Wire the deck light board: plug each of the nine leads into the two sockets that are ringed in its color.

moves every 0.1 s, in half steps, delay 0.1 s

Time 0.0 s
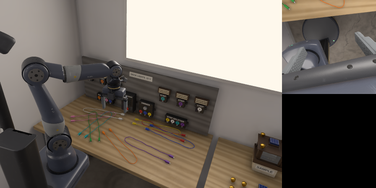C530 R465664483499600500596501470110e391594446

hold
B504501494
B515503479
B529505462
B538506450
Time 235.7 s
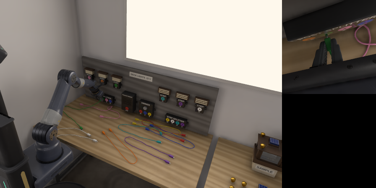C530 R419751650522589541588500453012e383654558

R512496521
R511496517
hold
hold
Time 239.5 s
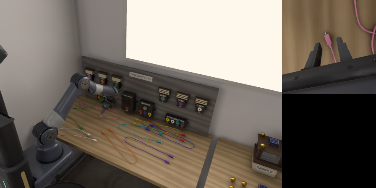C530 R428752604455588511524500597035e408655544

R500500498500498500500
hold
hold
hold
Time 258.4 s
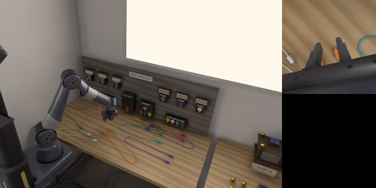C530 R445748565474588540584500554033e406638515

R541528454500482500500
R520514476
hold
R498500500498500498500
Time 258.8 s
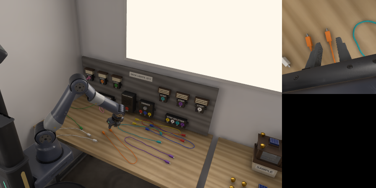C530 R451752559471588538579500561033e413642514

hold
hold
R500498500
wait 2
R498498502
hold
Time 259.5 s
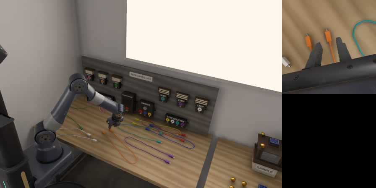C530 R451752559471588537579500561033e412641514

hold
hold
R495514505500500500497
R489530512500502500493
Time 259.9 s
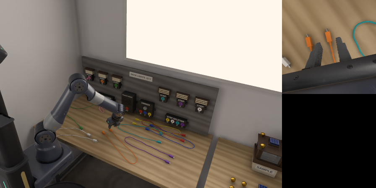C530 R450753559471588537579500561030e413642515

R486540515
R487540513500502500500
R490534508
R495526503
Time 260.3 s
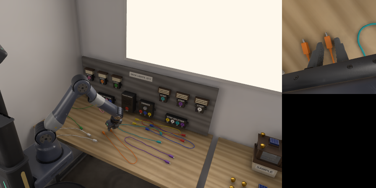C530 R448762562472588537580500560026e416645518

R498514500
hold
hold
R498504500500500500474
hold
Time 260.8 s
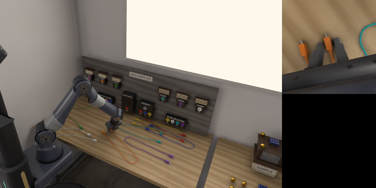C530 R448763562472588538580500560024e416646518

hold
hold
hold
hold
R502486502
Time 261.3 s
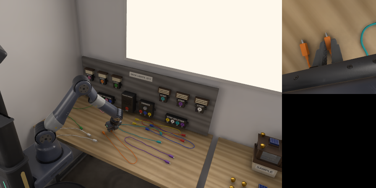C530 R447763562471588537580501560012e416646518

R501456504
R494420511500504500500
R487394522500510500500
R482384535500516500500
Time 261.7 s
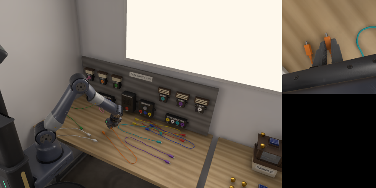C530 R447751564473588538582500558012e407639516

R478382544502520500500
R469398559502526500500
R458418579502534500500
R452446596500540500500
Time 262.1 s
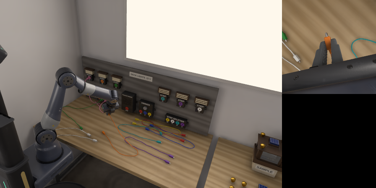C530 R441728575480588542590500543012e391630513

R448474605502546502500
R445492609502548502500
R443498608502548500500
R443500610502550500500
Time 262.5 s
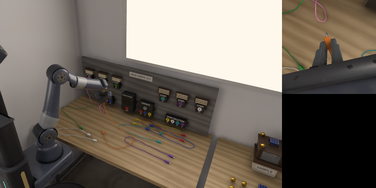C530 R430723599495589546600500510012e383629518

R445502609502550500500
R446516605502548500500
R447538599502546500500
R456560589502540502500
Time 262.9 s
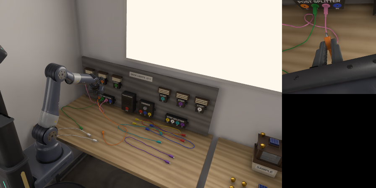C530 R418726622513589545596499473012e379634532

R469576575502532502500
R489570561502522500500
R507542553502512500500
R513516536
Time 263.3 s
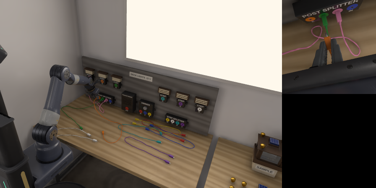C530 R413740638522588541589500454012e379643548

R507504514
hold
hold
hold
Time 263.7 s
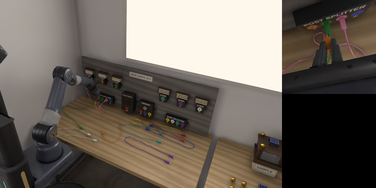C530 R414741642522588541588500453012e380645549

hold
R501498496
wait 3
R499506512
R498516526
R497524534
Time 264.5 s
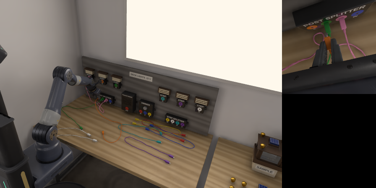C530 R414743644522588541588500453012e380647552

R495524534
R483524529
R473522521
R474516515
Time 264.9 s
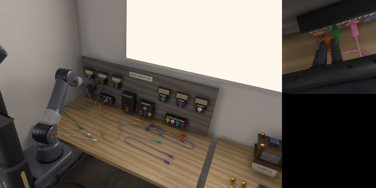C530 R412748651522588541588500453012e379652558

R482508508
R494502501
R503498497
R507498497
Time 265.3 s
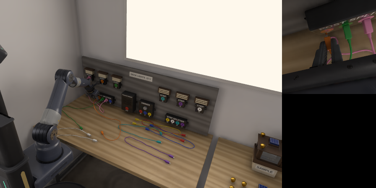C530 R409750653522588541588500453012e378653559

R506498501
R507498508
R509498514
R512498519
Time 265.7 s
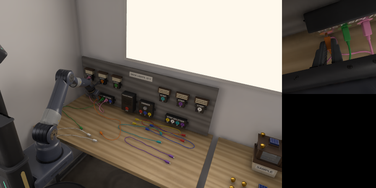C530 R410750654522589541588500453012e379655560

R512498521
R511498517
hold
hold
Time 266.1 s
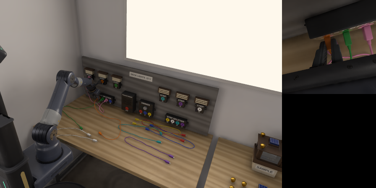C530 R411750655521589540588500453012e380656561

hold
hold
hold
R503498503
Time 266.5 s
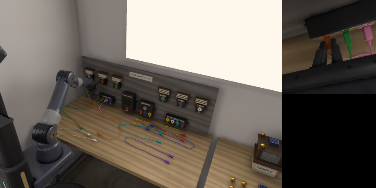C530 R411750655521589540588500453012e380656561

R499498496
R497496493
hold
R499496494
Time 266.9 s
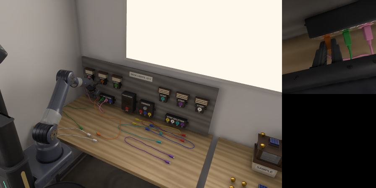C530 R411750655522588541588500453012e379655561

hold
hold
hold
hold
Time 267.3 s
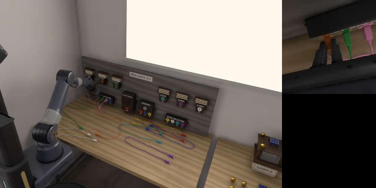C530 R411750655522588542588500453012e379655560

hold
hold
hold
hold
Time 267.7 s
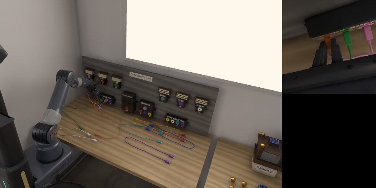C530 R411750655522588542588500453012e379655560

hold
hold
hold
hold
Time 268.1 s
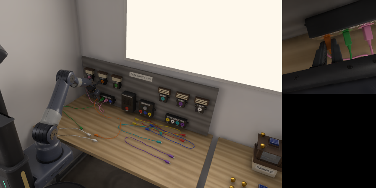C530 R411750655522588542588500453012e379655560

hold
hold
hold
R497496493500500500510
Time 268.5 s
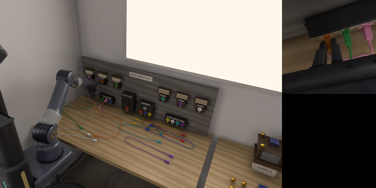C530 R411750655522588542588500453012e379655560

R497496493500500500509
hold
hold
R500498498500500500506
R498486491
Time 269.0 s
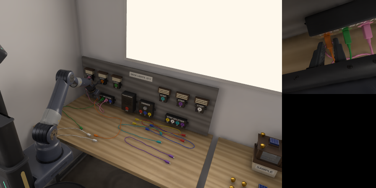C530 R410750654522588542588500453021e379655560

R492464480500500500508
R482452459500498500500
R477454436500494500500
R486468417500484500500
